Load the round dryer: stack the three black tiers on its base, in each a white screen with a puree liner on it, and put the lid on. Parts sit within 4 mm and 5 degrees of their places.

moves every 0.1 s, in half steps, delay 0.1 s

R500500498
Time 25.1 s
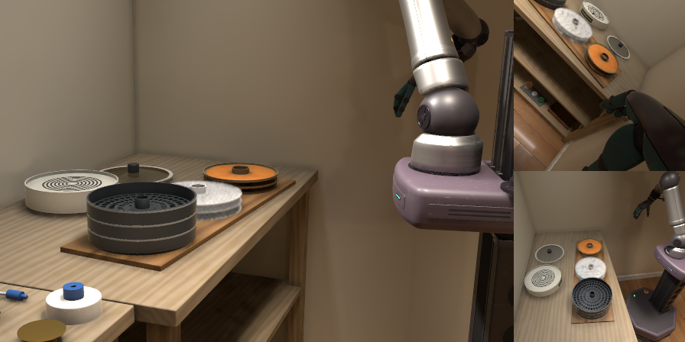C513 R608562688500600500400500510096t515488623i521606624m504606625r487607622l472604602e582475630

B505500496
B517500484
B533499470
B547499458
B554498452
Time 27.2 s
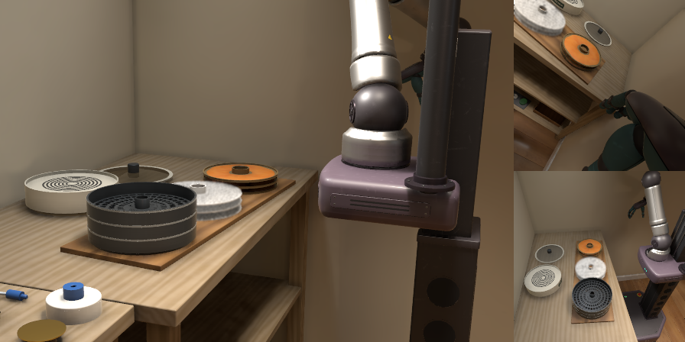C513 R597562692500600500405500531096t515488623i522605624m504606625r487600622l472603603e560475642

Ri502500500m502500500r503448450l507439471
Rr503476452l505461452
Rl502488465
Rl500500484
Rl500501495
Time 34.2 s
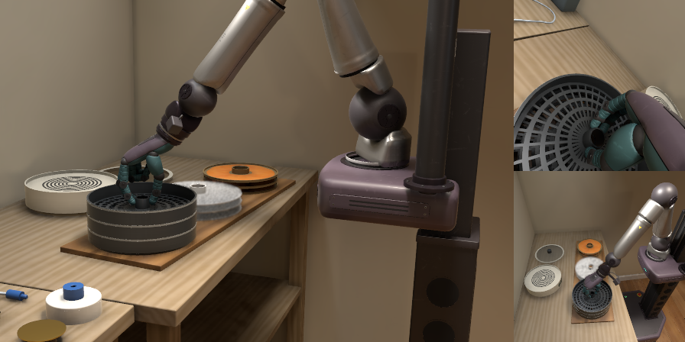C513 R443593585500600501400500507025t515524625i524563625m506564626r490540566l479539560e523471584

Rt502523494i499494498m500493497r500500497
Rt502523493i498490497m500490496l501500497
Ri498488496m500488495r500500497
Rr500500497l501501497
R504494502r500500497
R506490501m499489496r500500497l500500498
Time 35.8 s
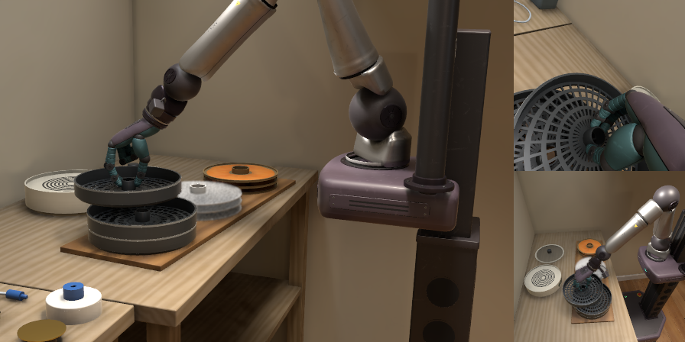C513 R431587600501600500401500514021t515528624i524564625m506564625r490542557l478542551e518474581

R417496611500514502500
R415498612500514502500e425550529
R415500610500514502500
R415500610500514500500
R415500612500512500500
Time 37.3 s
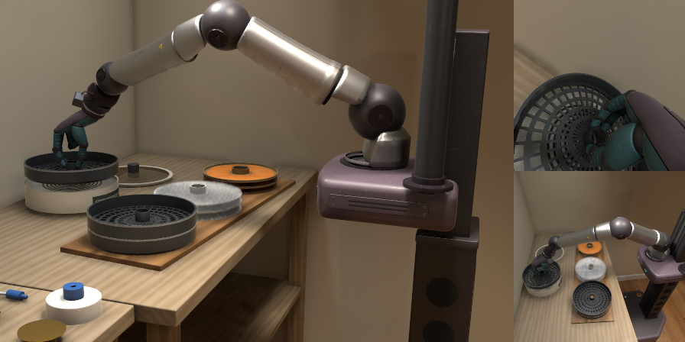C513 R391592651500600500406500535021t515528624i524564625m506564625r490543556l478542551e485507598

hold
hold
R502508500
R502516500502500500500
R502522500
R502522500
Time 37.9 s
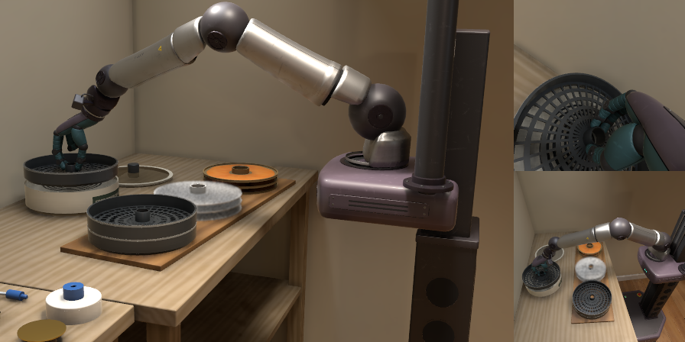C513 R390593652500600501406500535021t515528624i524564625m506564625r490543556l478542551e485508598

R502518500
R502514500
hold
hold
hold
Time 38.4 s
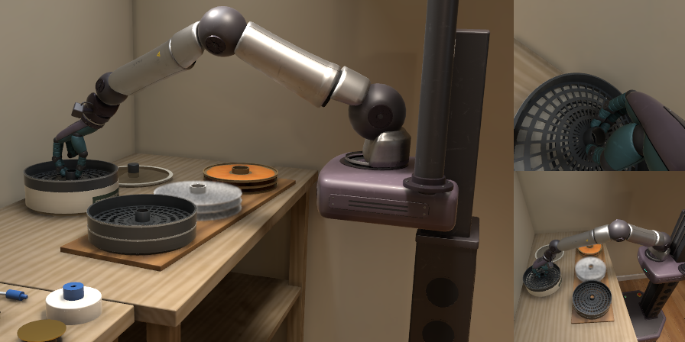C513 R390597652500600501406500535021t515528624i524564625m506564625r490543556l478542551e484510598

Rt500516496i499491498m500492497
R504496502t500505499i500497499m500497499
R504492502t500499500i500501500m500501500
R504486500t500497500i500503500m500503500
R504476500t500496500i500505500m500505500
R504464500t500484500i500517500m500517500r500498504l500499501
R514458499t500483500i500519500m500518500r500499503l501498505
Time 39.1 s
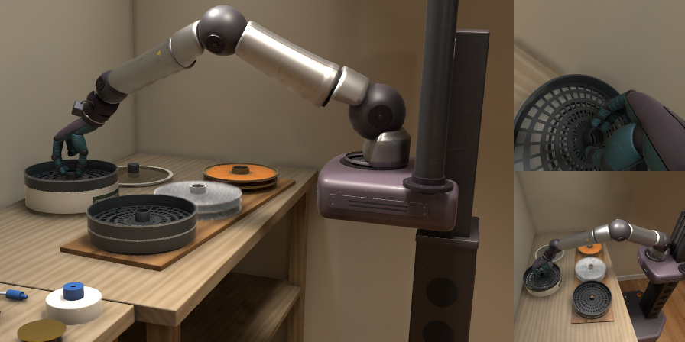C513 R390595652500600501406499535028t515524625i524567625m506568625r490543556l478542551e484509598

R530454497t500488500i500513500r500498507l500499504
R563458492500502500500m501505500l500499502e537434487
R594468487500504500500r500500504l500500502e556414485
R620482483r500500502
R634494481498504500500r500500502
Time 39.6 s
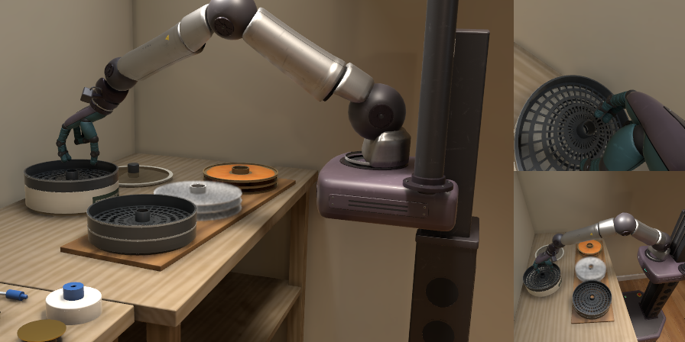C513 R398588651500600501407499536062t515508625i524585626m506585626r490541564l478540556e490499595

R641502479498504500500l500500502
R645506480498504500500
R647510480500504498500r500500501e588422524
R647510480500504498500l501500501e593428535
R645512480500504498500e598434547
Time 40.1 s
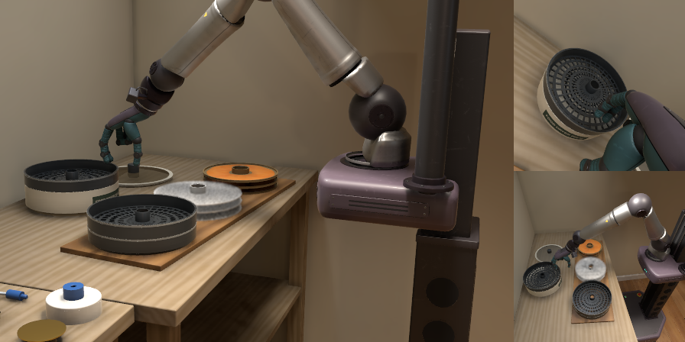C513 R425588647499600501408499539062t515508625i524585626m507585626r490541566l478540558e507481596

R643512479498504498500e603442562
R626514482498504498500l500499501e599454574
R610514484e595468583
R596514487500502498500e587480583
R588514486500502500500e581488578
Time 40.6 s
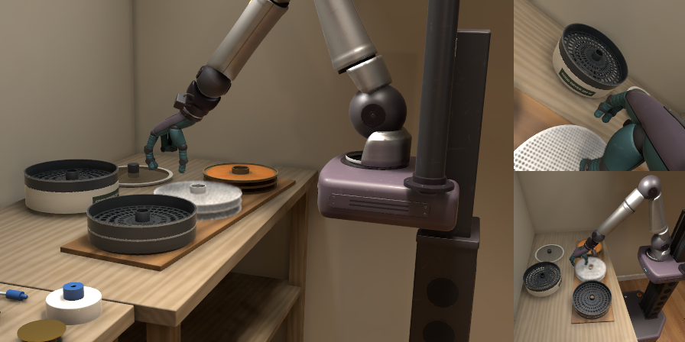C513 R451590643500600500409500542062t515508625i524585626m507585626r490540566l479539560e527470609

R582516488e572494569
R567518490500502500500e553500557
R547518492
R527514494
hold
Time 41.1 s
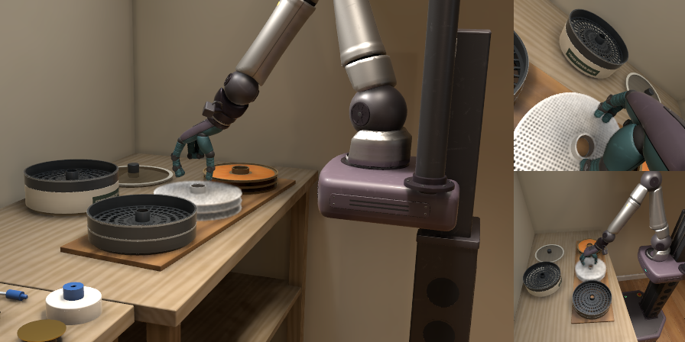C513 R466594641500600501410500543062t515508625i524585626m507585626r490540566l479539560e540468623

R506502499
hold
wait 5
R502498498
hold
hold
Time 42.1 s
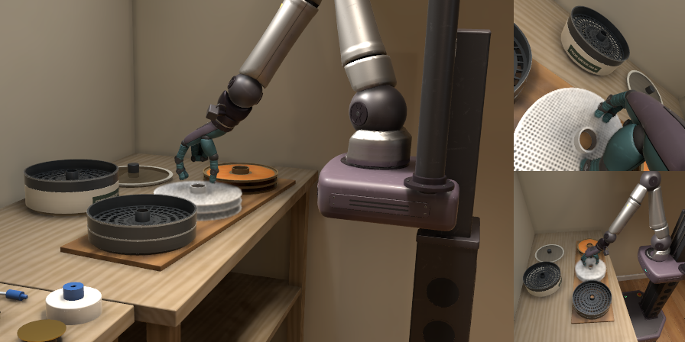C513 R467595640500600501410500543062t515508625i524585626m507585626r490540566l479539560e541469625

R500512498t500504500i500496500m500495500
R500524498
R500532500i500496500m500495500
R502532502t500503500i500495500m500494500
R502522500t500504500i500495500m500494500
Ri500494500m500494500
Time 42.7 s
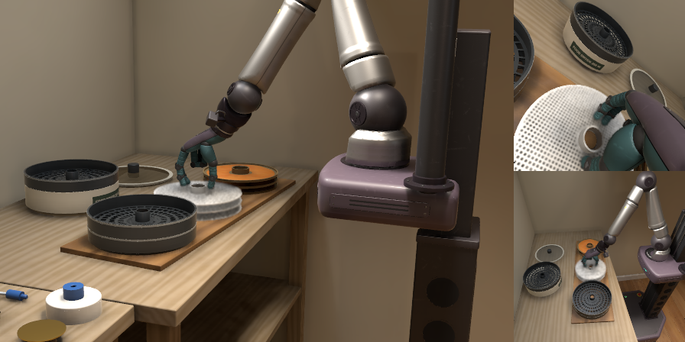C513 R467600640501600501410500543051t515512625i524578626m507578626r490540566l479539560e539473632

Rt500504500i500494500m500494500
Rt500504500i500494500m500494500
Rt500505500i500494500m500494500
R502500500t500505500i500494500m500494500
Rt500505500i500494500m500494500
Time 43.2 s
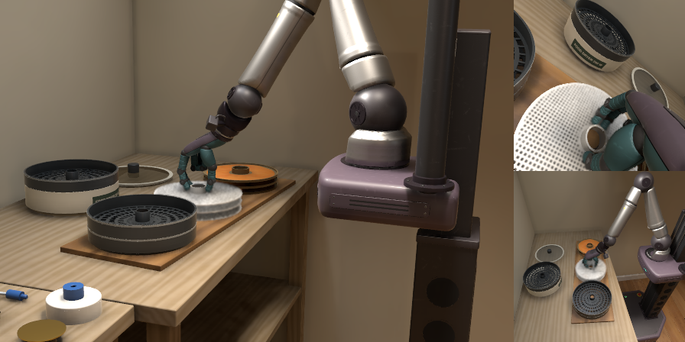C513 R467601640500600501410500543037t515518625i524570626m507569626r490540566l479539560e538473633

Rt500500499i500493499m500499499
Rt500509498i499496499m500495498r500500499l500500499
Rt501518496i498493497m499491496r500500497l501500497
Rt502525494i498490496m499488495
Rt501517497i499493498m499491497r500500497l501501497
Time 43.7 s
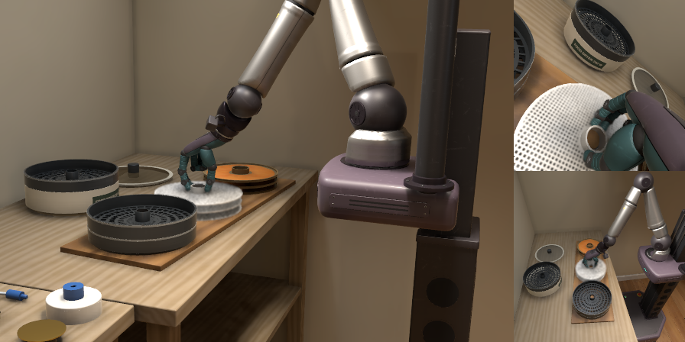C513 R467601640500600501410500543032t515520624i524566626m507567626r490540565l479539559e538473633

Rt501516497r500500497l501500497
R502496500l500500498
R500490500i499492498r500500497l500500498
R500484500
R500476500t500516497r499500497l500501498
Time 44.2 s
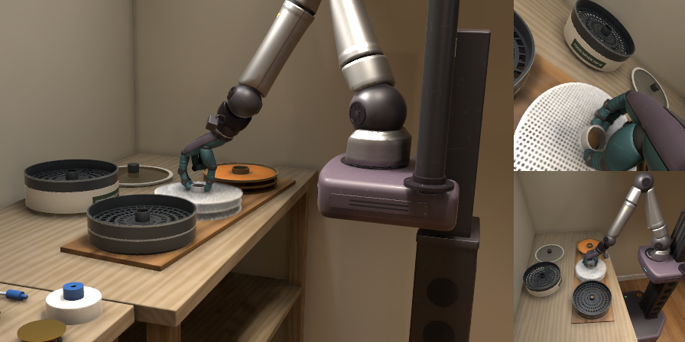C513 R467600640500600501410500543031t516520624i524566625m506567626r491540560l479539554e539473631

R494468501
R488460503
R476460504r500501498l500501499
R465464505
R459472504
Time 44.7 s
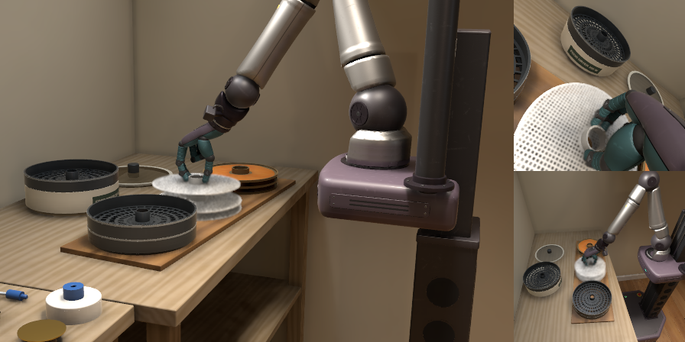C513 R465594640500600501410500543031t515520624i524566625m506567626r490540558l478540552e539469624

R455474506500498500500r500502499l500501499
R453476508
R443476509500498502500
R435476510500498502500e434514415
R429478511e435522427
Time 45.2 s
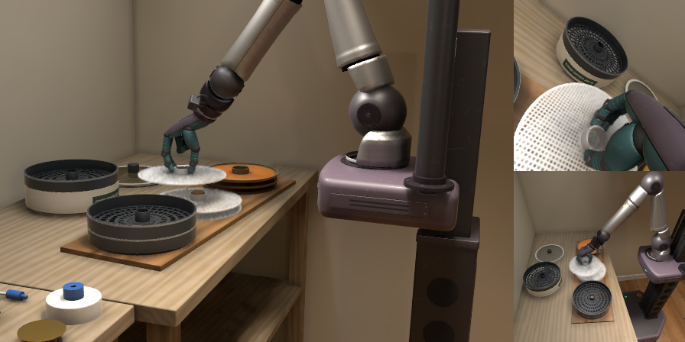C513 R456590642501600500409501542031t515520624i524566625m506567626r490543556l478542551e530468610

R418482514502496500500e430530437
R398482516e417544442
R376484518502496500500e404556449
R361486521502496500500e399568458
R357488523500496502500e401578468
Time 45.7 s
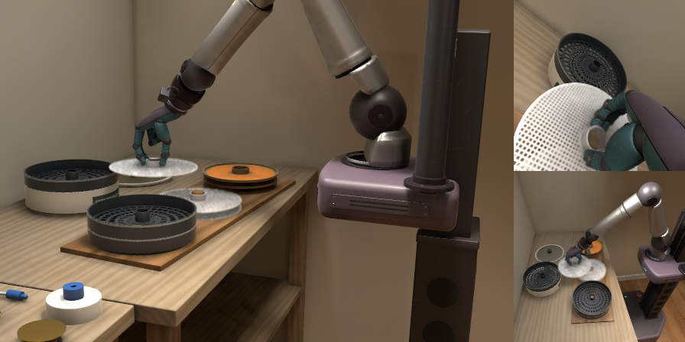C513 R437586644500600500408500540031t515520624i524566625m506567626r490543556l478542551e515475596

R357490523500494502500e405586481
R357490521t501518496i498492498m500490496e410590493
R359494521500494502500t501521495i498491497m500489496
R370498520t501523494i498490497
R386504517502496502500
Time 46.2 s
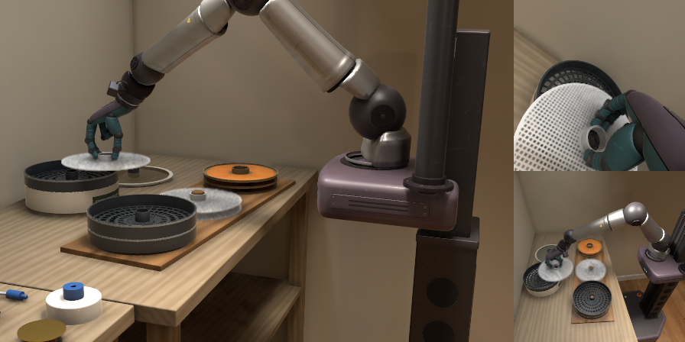C513 R408585649500600500407500537031t515520624i524566625m506567625r490543556l478542551e496491593

R410510514
R439514510
R463514507500498502500t501520496i499491498
R482510504t501515497i499493498m500491497
hold
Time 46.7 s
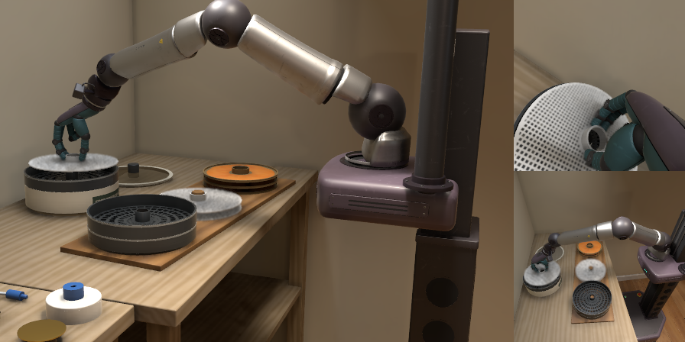C513 R390587652500600501406500535031t515520624i524566625m506567626r490543556l478542551e485507596

Rt501516497
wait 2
R504498500
hold
R502504498502500498500
R500512498505500494500
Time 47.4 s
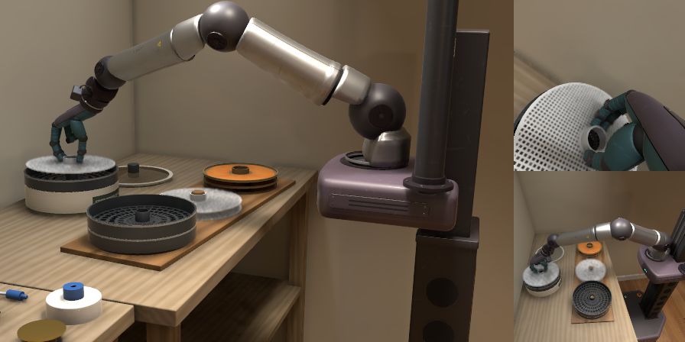C513 R390588652500600500406500535031t515520624i524566625m506567626r490543556l478542551e485507596

R500526498
R500536500
R502540500
R504540500e493516509
R504530500
